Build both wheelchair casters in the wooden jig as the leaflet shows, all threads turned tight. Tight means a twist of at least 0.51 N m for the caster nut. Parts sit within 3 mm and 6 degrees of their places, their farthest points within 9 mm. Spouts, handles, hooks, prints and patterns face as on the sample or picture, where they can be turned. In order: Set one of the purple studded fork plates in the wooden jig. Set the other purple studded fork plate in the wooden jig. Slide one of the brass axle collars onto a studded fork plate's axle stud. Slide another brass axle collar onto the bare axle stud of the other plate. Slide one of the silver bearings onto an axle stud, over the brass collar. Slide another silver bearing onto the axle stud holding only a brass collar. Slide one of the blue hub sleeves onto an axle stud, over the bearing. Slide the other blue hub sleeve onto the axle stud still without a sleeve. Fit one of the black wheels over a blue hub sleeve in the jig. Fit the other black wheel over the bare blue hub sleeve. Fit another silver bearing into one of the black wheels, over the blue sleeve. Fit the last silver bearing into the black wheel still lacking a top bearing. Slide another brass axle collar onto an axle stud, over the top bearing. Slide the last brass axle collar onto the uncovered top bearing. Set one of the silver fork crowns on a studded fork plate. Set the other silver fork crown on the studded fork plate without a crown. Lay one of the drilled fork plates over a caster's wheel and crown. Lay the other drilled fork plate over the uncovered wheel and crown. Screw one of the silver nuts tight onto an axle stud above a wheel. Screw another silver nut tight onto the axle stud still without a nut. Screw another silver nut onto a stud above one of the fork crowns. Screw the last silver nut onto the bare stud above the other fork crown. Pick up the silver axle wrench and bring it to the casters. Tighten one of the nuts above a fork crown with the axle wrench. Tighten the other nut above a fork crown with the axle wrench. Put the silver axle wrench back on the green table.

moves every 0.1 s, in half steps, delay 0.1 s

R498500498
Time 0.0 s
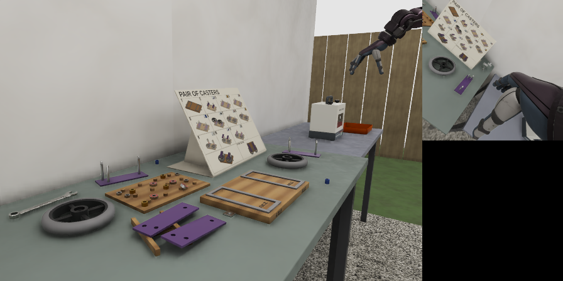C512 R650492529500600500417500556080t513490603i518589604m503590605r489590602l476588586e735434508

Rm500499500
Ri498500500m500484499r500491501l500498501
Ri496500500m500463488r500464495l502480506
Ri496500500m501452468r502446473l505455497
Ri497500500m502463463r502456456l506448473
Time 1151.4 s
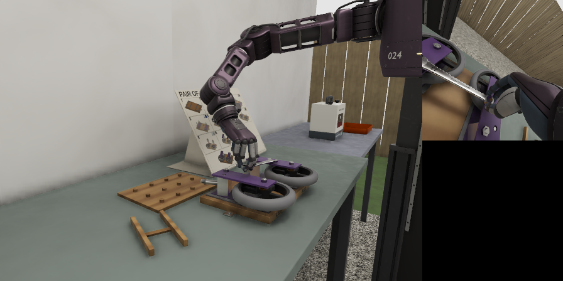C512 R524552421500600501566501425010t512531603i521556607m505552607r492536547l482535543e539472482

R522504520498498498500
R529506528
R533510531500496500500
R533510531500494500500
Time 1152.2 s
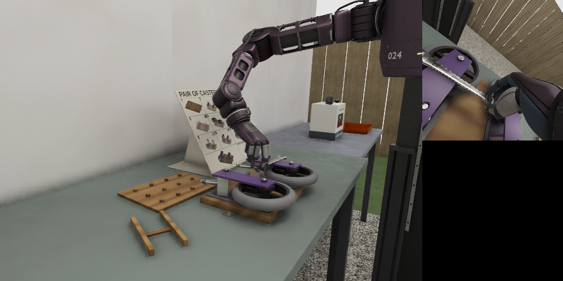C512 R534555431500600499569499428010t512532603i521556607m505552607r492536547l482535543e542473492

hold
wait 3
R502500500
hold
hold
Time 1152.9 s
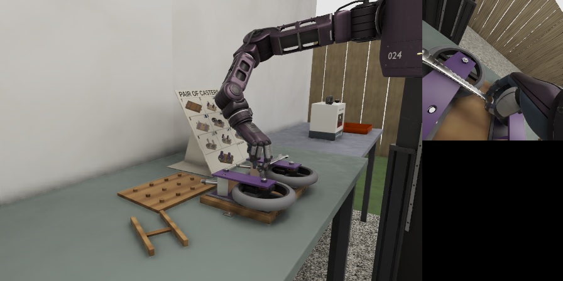C512 R535556433500600500569499428010t512532603i521556607m505552607r492536547l482535543e543473494

R502500500
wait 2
Rt501507498i500496499m500497499
Rt500499500i500499500m500499500
R504498496t500498500i500502500m500502500
Rt500496500i499504500m500504500
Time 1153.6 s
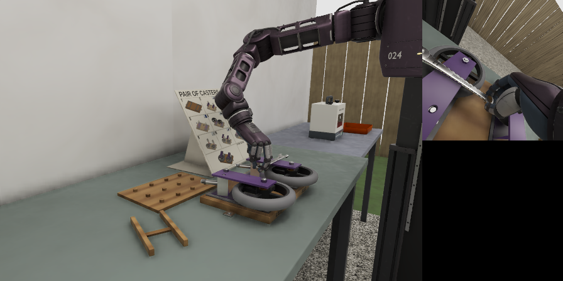C512 R535556433500600500569499428011t512531604i522557607m505553607r492536547l482535543e543473494

R504494496t500489500i500509499m500512499r500500501l500500501
R504490498t500487501i499507499m500511499r500500503l500499503e498488500
R504482498i499503499m500507499r500499503
R502476498m501501499r500498505l500498504
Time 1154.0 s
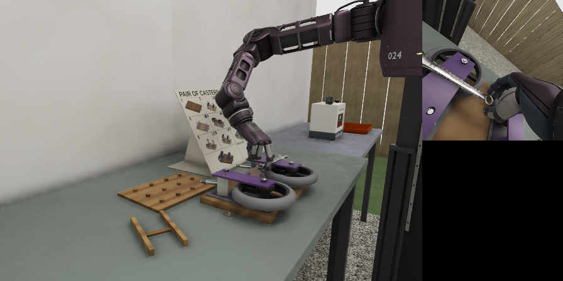C512 R536555432500600500569499428029t512522604i521564606m505562606r492536548l482535544e542472494

R502470500i499498500r500498504l500500503
R502468500t501499500r500500503
R502478500i500499500r500500502l500500501
Rr500500502l500500501
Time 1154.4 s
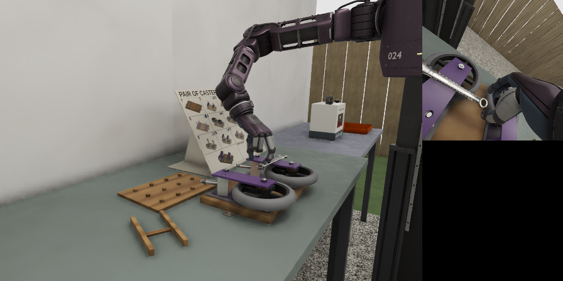C512 R536549432500600500569500428034t512516605i520563606m506563606r492534553l482534548e543468496

hold
Rl501499502
hold
Rt500499500i500501500m500499499
Rt500494501i499508501m499492496
Rt500484501i496517501m499481483
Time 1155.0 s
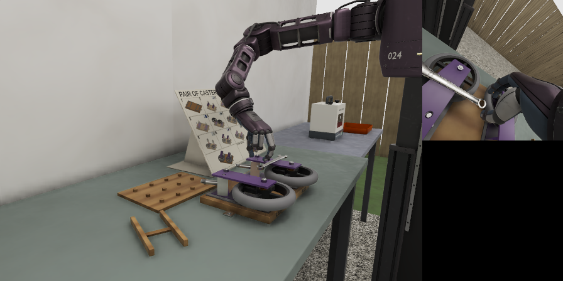C512 R536549432500600500569499428034t513516605i520563606m506563605r492534555l482533550e543468496

Rt500478500i496522499m499476467
Rt500479498i495518497m500482463
Ri496510497m501492477
Rm501498489
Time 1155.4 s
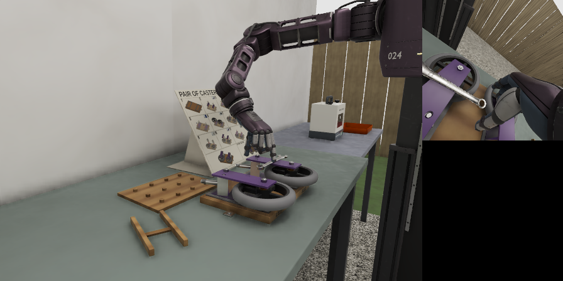C512 R536549432500600500569499428056t513493604i515587605m504537569r492534555l482533550e543468496

Rm500500496
hold
hold
B502504496
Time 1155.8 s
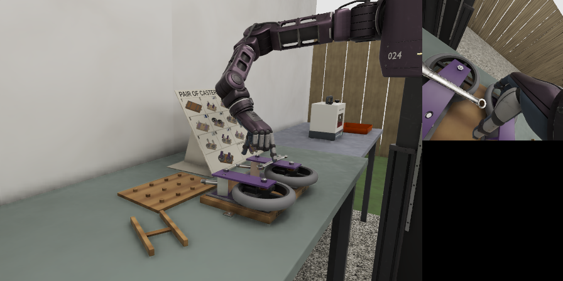C512 R536549432500600500569499428060t513489603i513588604m505536563r492534555l482533550e543468496

B505512487
B510522476
B515531465
B519540455
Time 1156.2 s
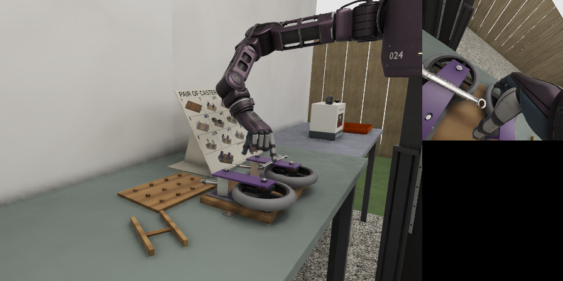C512 R536549432500600499567499425060t513489603i513588604m505537563r492534555l482533550e545468494

B523547447
B526553440
B528557436
B529559434
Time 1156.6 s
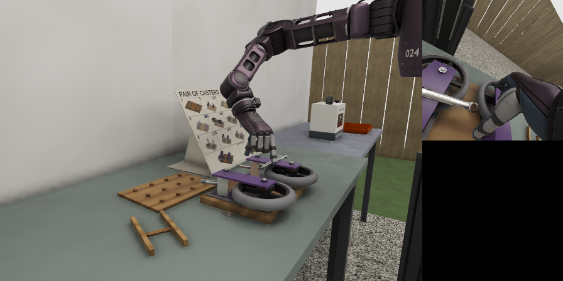C512 R535548426500600499554499416060t513489603i513588604m505537563r492534555l482533550e554468487

B529557435
B528555436
B526552440
B523547446
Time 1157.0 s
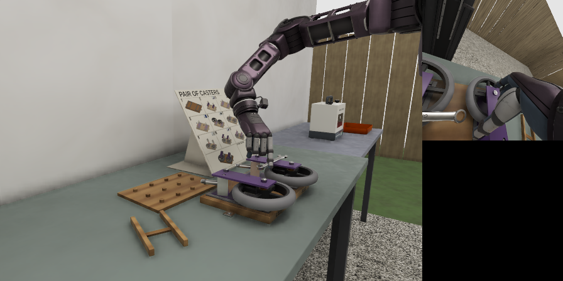C512 R534548420500600500536500407060t513489603i513588604m505537563r492534555l482533550e565468476

B520540454
B515532464
R502500500 B510523475
B505512487
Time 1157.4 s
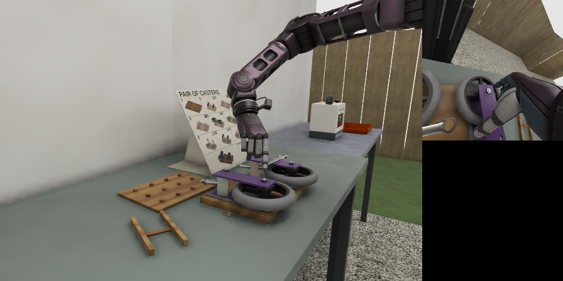C512 R531549416500600500522500402060t513489603i513588604m505537563r492534555l482533550e570468467

hold
hold
hold
hold
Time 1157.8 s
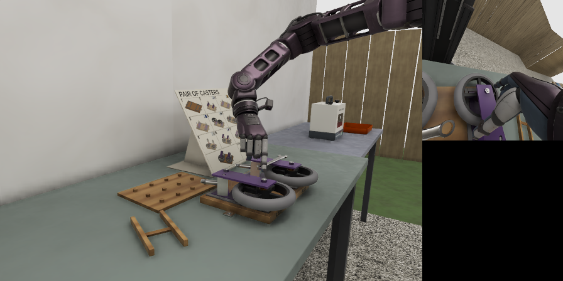C512 R531549416500600499520499402060t513489603i513588604m505537563r492534555l482533550e571468466

hold
hold
hold
hold
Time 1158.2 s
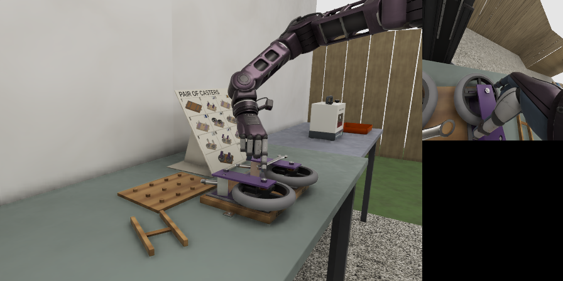C512 R531549416500600499520499402060t513489603i513588604m505537563r492534555l482533550e571468466

hold
hold
R504498502500508500500t500507501i499494501
R507498505500520500500t500512498i499488494
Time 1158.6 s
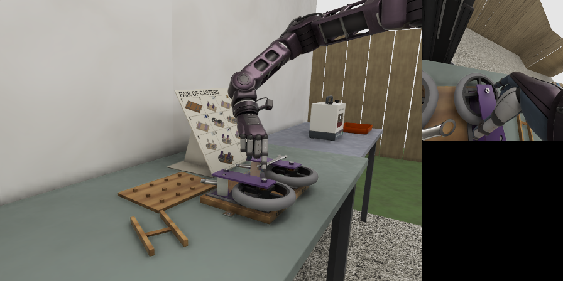C512 R531549416500600499520499402060t513489603i513588604m505537563r492534555l482533550e571468466

R509498515500534500500t500515491i500488491
R514500521500548500500t500513487i500491488
R516498525500556500500t500511489i501492490
R516498527500560500500t501511494i501490495
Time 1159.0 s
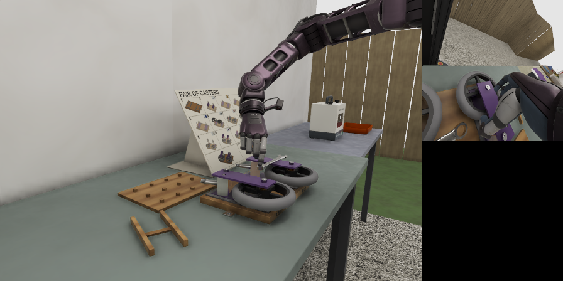C512 R534549420500600499487499401033t513508593i513571594m505537563r492534555l482533550e580467471

R516498527500562498500t501511497i501489497e561494527
R518500526500562498500t501506499i501494499e564502524
R516498527500562500500i500494500e564506520
R517498529500562500500e562506517
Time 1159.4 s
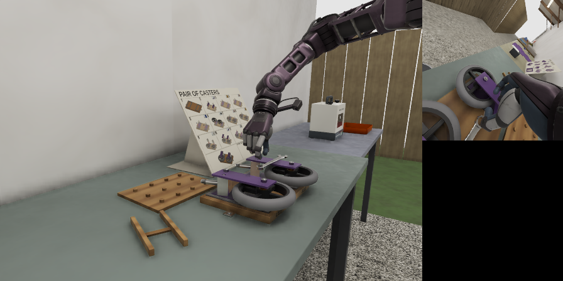C512 R537549426501600499450500413019t514518590i514561592m505537563r492534555l482533550e590466475

R516498527500562498500i500497500
R516500525500562498500t500501500
R516500527500562500500t500503500
R516498527500562500500t499500500i500498500
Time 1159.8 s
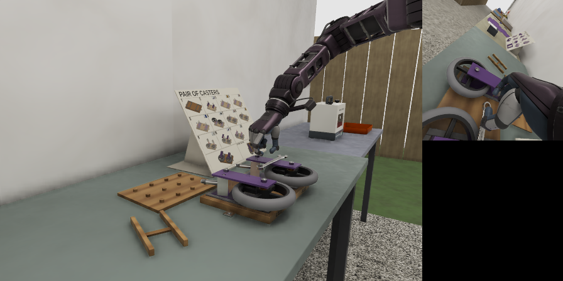C512 R540548432501600499418500443016t514518591i514558592m505536562r492534555l482533550e602467478

R515498529500564500500t500503499i501495498m500500499r500500499l500500499
R515498529500564500500t500501499i500498499m501500500r500499500
R512498527498562500500t501506499i501495498m500500499r500500499
R514498527498562502500t501501501i500502501m500500501r500500501l500500501
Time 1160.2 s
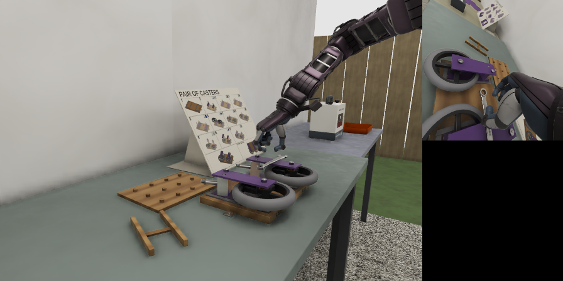C512 R544548438501600498401500484012t514521590i515555591m505536562r492534555l482533550e610469479

R514500527500562500500t500500501l500500501
R516500527500564500500
R514500527500562500500
R514500527498560500500
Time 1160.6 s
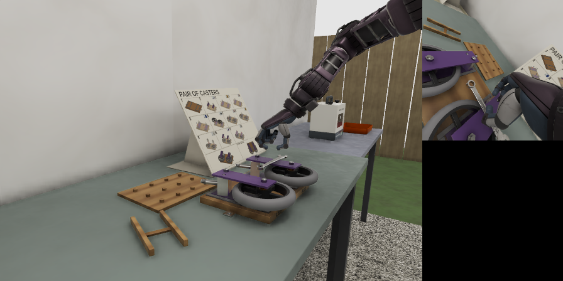C512 R547548445499600497406500533012t514522591i515557592m505536563r492534556l482533550e612470479

R512498523498552500500
R512498517500542500500
R507500507502524500500
hold
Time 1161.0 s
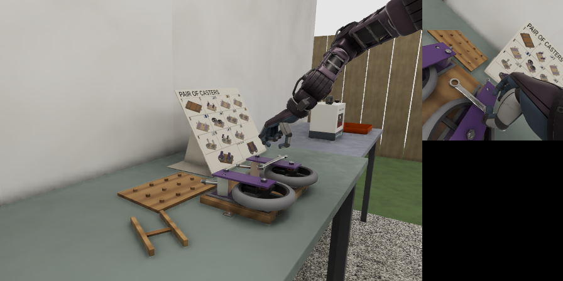C512 R550548449498600497420500559012t514521591i515557592m505536563r492534556l482533550e610471479

R500500498500502500500
hold
hold
R500504498
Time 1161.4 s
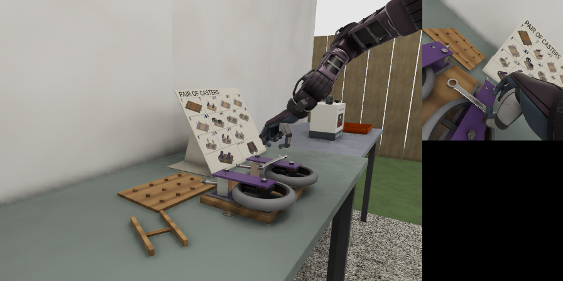C512 R550548449497600497420500560012t514521591i515557592m505536563r492534556l482533550e610471479

R498510498
R498520498
R496528500
R498532498e482508498
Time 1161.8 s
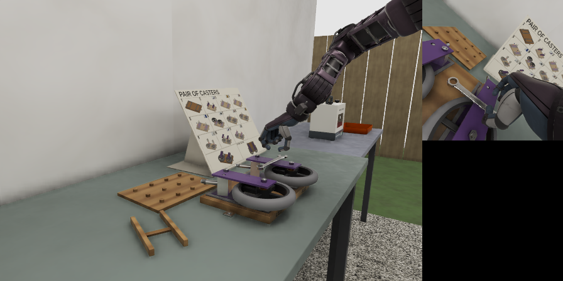C512 R549551449498600497420500560012t514521591i515557592m505536563r492534556l482533550e609472479

R498532498500500498500e484510497
R498524498e488512495
R502516498e496506498
R500506498
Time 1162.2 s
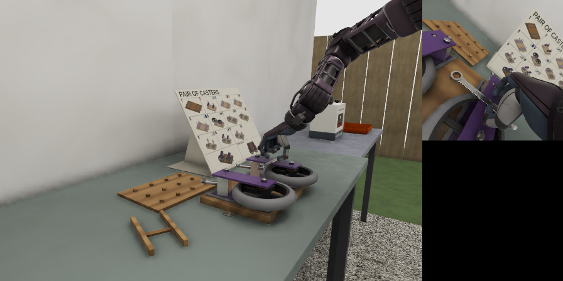C512 R549557449498600497420501560012t514521591i515557592m505536563r492534556l482533550e606474478

hold
R500500498
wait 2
R500502498t500505500i500495500
R500504498
R500504498i500495500
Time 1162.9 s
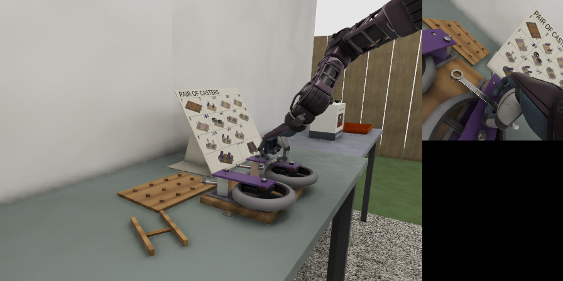C512 R549558449498600497420501560011t514522591i515556592m505536563r492534556l482533550e606475478

R500504498i501495500
Ri501495500
Rt500497500i500495500
Ri500497500
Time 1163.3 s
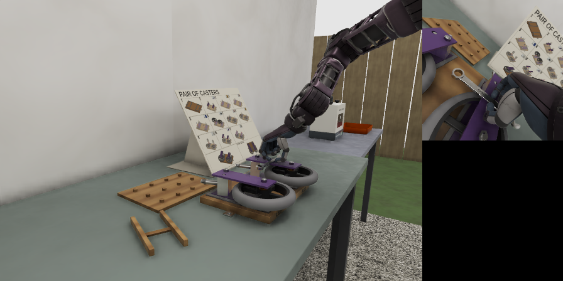C512 R549558449498600497420500560004t514526591i515550592m505536563r492534556l482533550e605475478

Rt501501499i500499499m500500499r500500499l500500499
Rt501506498i501497498m500500498r500500498l500500498
Rm500500497r500500497
Ri500496498l501500498
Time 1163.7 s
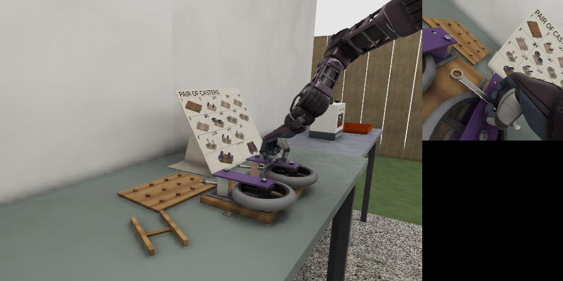C512 R549559449498600497420501560004t515525590i516548591m505536562r492534555l482533550e605475478

Ri500495498m500500497r500500498l501500498
R500496498t500506498i501494497m500500497r500500498
R500494500i501493497r500500498l500500498
R500490498t500508497m500500497r500500498l500500498
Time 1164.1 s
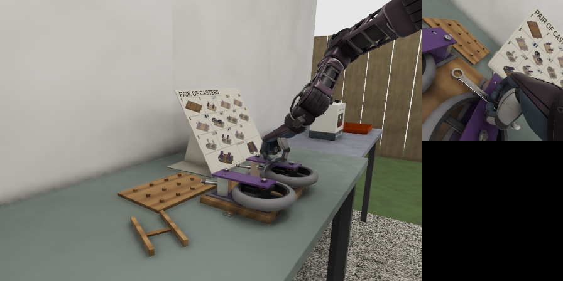C512 R549558449498600497420501560003t515526591i515548592m505536558r492534552l483533547e605475478

R500488498
R500482498t501508496i501493496m500500497r500500498l500501498
R500478498
R500474498
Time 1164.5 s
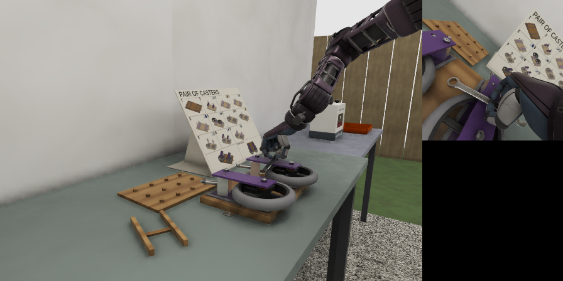C512 R549556449498600497420501560003t514526591i515547592m505536555r492534550l482533545e606474478

R500472498m500501499r500501498l500501499
R500480498
hold
R500498498
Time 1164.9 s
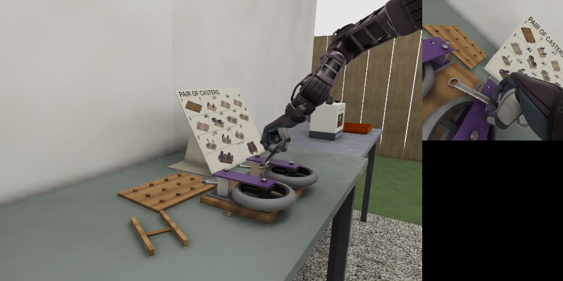C512 R549551449498600497420501560004t514526591i515547592m505537553r492534548l482534544e608472479

Rm500501499r499501499l500501499
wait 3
R498498498
hold
hold
